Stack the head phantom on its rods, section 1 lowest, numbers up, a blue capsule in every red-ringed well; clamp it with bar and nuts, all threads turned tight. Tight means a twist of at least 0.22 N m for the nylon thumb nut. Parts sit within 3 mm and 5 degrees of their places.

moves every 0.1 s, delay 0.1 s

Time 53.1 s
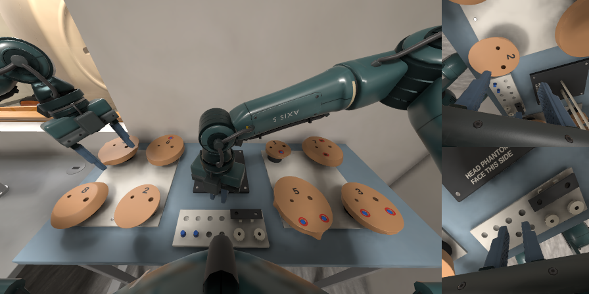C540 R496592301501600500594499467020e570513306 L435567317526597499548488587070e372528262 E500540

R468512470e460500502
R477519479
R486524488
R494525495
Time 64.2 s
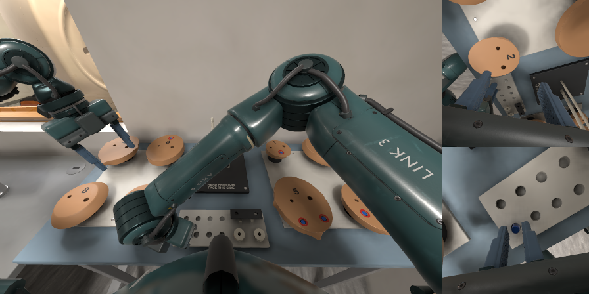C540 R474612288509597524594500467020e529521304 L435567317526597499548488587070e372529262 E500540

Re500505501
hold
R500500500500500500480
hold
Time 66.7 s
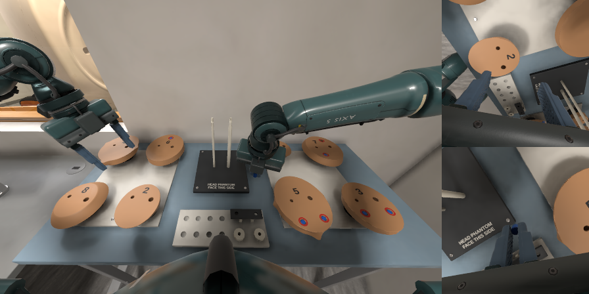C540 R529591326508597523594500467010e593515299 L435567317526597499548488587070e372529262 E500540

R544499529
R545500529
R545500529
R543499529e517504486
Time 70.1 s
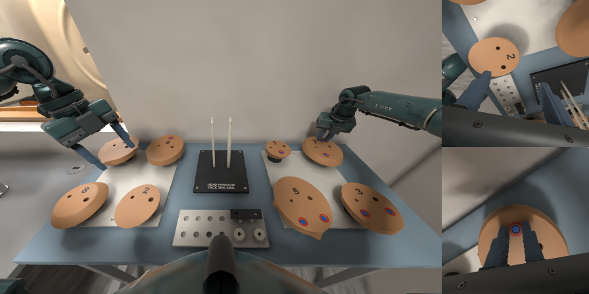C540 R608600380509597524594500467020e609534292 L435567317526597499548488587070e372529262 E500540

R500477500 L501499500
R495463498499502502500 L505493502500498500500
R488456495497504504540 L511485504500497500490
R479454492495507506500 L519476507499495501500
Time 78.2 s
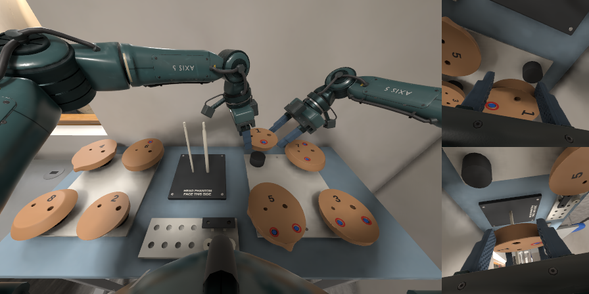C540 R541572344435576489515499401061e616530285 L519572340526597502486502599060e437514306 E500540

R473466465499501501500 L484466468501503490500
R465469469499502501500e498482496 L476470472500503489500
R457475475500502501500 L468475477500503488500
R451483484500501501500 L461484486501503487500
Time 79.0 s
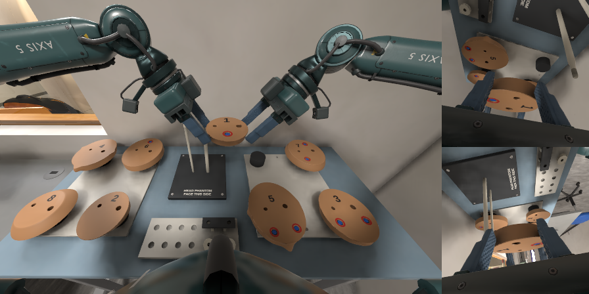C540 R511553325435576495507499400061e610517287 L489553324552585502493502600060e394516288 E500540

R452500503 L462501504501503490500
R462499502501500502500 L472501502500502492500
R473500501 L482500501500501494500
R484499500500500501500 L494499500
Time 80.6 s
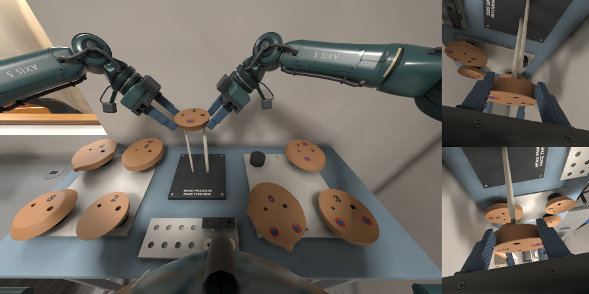C540 R490558345435576498506502400061e587518303 L468558344565576505494499600060e385529284 E500540

R495526499 L505526498
R496534499 L505534499
R496540499 L505540499
R495542499 L505542499
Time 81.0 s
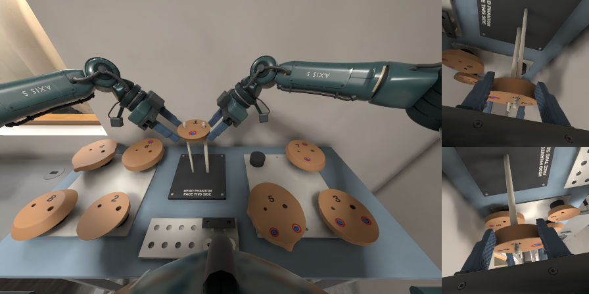C540 R490571345435576498506502400061e588525304 L468571344565576506493498600060e384535283 E500540

R495543499 L504543498
R495543498e496519505 L505543498
R496543498e496518504 L505543498
R496543499 L505542499e503514503
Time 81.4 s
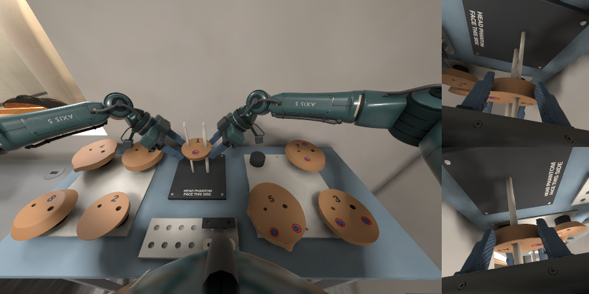C540 R490590345435576498507502400061e588533306 L468591344565576506493498600060e384542284 E500540

R496542499 L504541499e505514505
R496537499 L504537499
R496531499 L505531499
R496521499 L505521499
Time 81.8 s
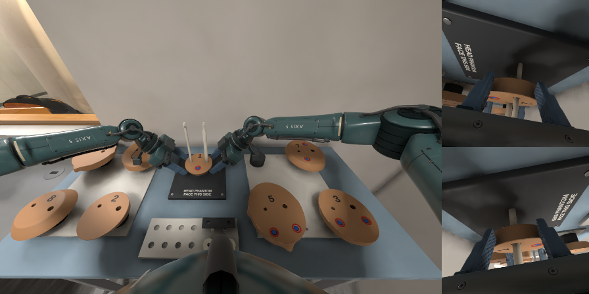C540 R490607345435576498506502400061e586542307 L468608344565576506493498600060e385548285 E500540

R496514498 L504514499
R495506499 L504506499
hold
R496499499
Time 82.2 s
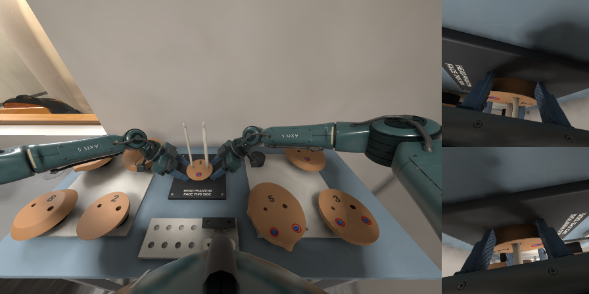C540 R490612345435576498506502400061e585545307 L468613344565576506493498600060e386550285 E500540

hold
R497499499500500500506 L503499499500501499507
R503498499 L497498499500500500500
R509494500 L490494500
R512482501500500499500 L488482500
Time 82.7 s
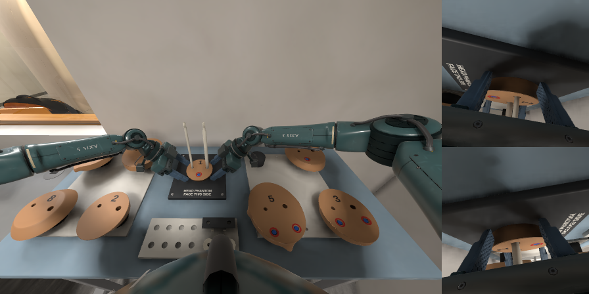C540 R491611344435576498506502400067e587544307 L466612344565576506493498600067e385550284 E500540

R508468500500500499493 L493469500500500500493
R505456500 L496455500500500501500
R503449500499500499500 L498448499e496477497
R502446500499500497500e501481498 L499446500499500501500e498476498
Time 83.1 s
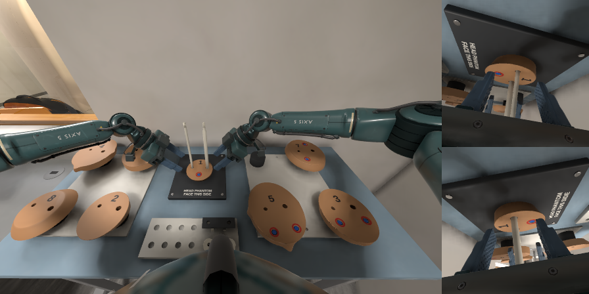C540 R494594345436577498506502400060e590534305 L464595344564577506493498600060e382543282 E500540

R500444500500499497500e498468495 L499445500e499478499
R501446500500500497500e495462494 L500445500499501501500e501480501
R500445500500500497500e495467494 L500445500e504479502
R500445500500500497500 L500445500500500501500
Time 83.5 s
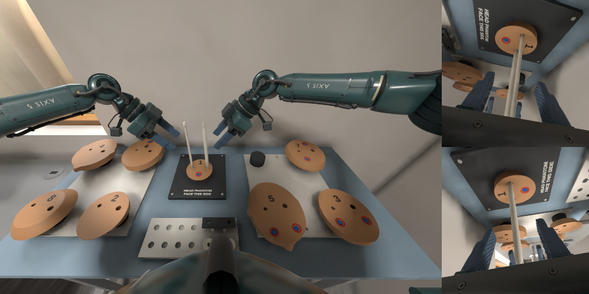C540 R494569345440580498506502400060e589520303 L464570344563577505494499600060e383533282 E500540

R500447499500500497500 L499448499500500502500
R496453495500500497500 L496454496
R492463491499500497500 L491463491499501501500
R484483484499500496500 L483482484499501502500
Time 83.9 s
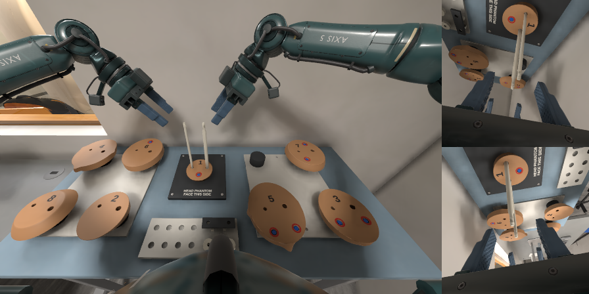C540 R493551343444583498506502400060e586512301 L462551342562579504494499600060e384527282 E500540

R476502476500500495500 L476501477
R471518471500500495500e483489500 L470519471499500501500
R469527468500500496500e481491501 L467528468499500502500
R469531468500500496500e478493503 L467531468
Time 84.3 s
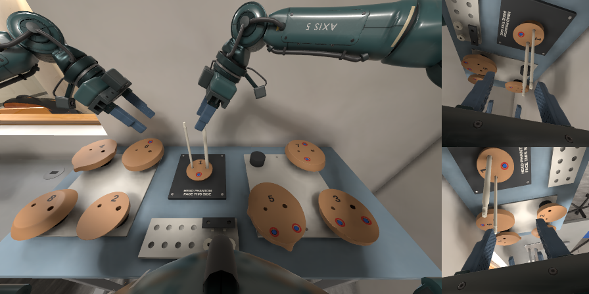C540 R481555330450587497506501400060e578505300 L449555330559581503494500600060e375530268 E500540

R469531468500499496500e473494504 L468532468499501502500
R469530468500499496500 L468532468499501502500
R469531468500500496500 L467531468499501502500
R468531467500500496500 L466531468499501502500
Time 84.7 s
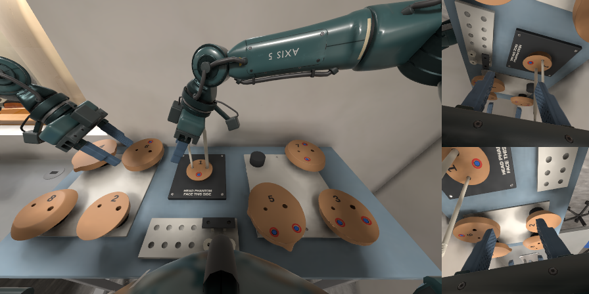C540 R469567318456590497507500400060e568503301 L437567317557582503495500600060e369536254 E500540

R468531467500500495500 L467531468499501502500
R469531467499500495500 L468531468499500502500
R470531468500500496500 L468531469500500502500
R471531469500500497500 L469532470500501502500e503509459
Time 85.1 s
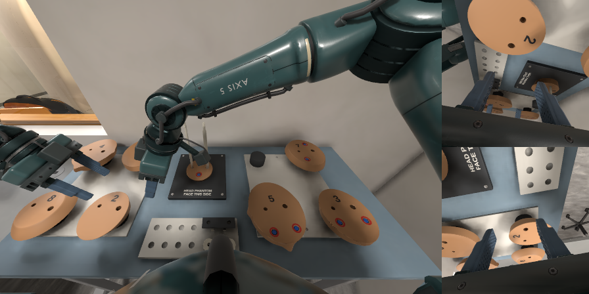C540 R456581303462593496507499400060e550502301 L422581303555583502495501600060e366541234 E500540

R474530474500500497500e458505491 L473531474499501502500e504509467
R483527483 L482527483
R492521492500500499500 L491521492500500501500
R498512497 L497512497
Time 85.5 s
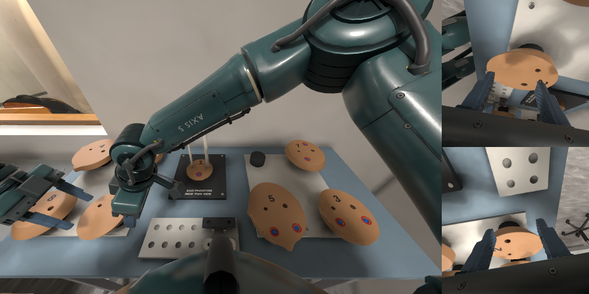C540 R447593293466594497507499400060e533504298 L413593293554584501496501600060e367545219 E500540

hold
L500500500
hold
hold
B498505495
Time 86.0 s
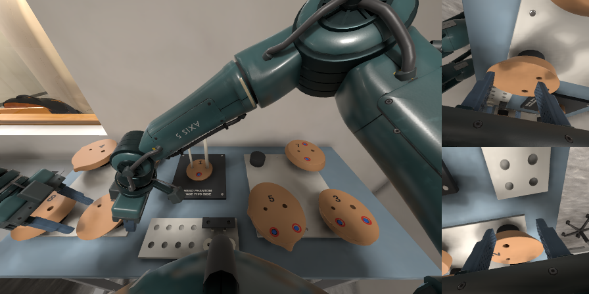C540 R446595293466594497507499400060e530505298 L412595292553585501496501600060e367545218 E500540

B496513486
R499500500 B494521477
B492526471
B492529469
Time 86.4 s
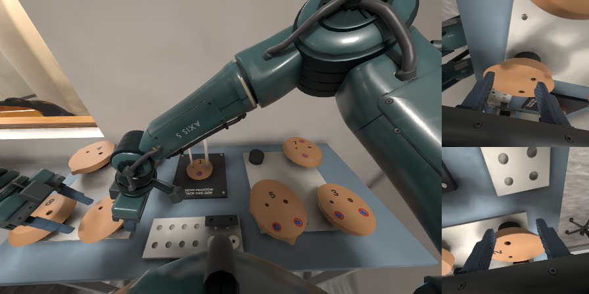C540 R446595293466594497507499400060e531505299 L412595292553585501496501600060e369545217 E500540

L500500500 B492528469
B493525473
B494519479
B496511488
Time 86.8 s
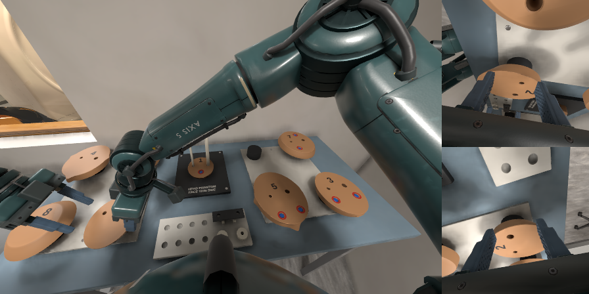C540 R447595293466594497507499400060e531506298 L412595293553585501496501600060e367545218 E500540

hold
hold
hold
hold
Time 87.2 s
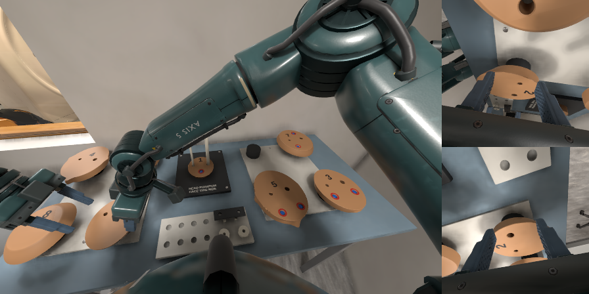C540 R446595293466594497507499400060e530506298 L412595293553585501496501600060e367545218 E500540

hold
R499507500 L501507500
R498515500 L502515500
R497520500e494514505 L502520500
R497520501e496518507 L503520500
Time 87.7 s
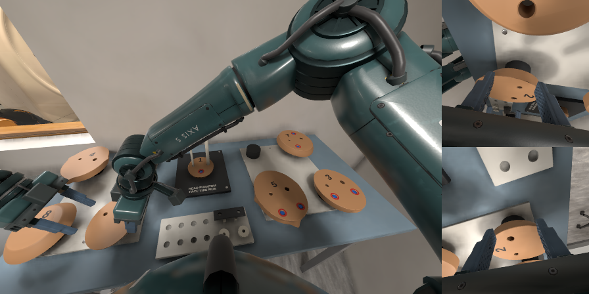C540 R446598293466594497507499400060e529507298 L412598292553585501496501600060e367544219 E500540

R496514500e497516506 L505513500
R494506499500500501500e498512504 L507506500500500499500
R492500499500500502500e499508503 L507501500
R493498500e499508503 L507498500500500499500
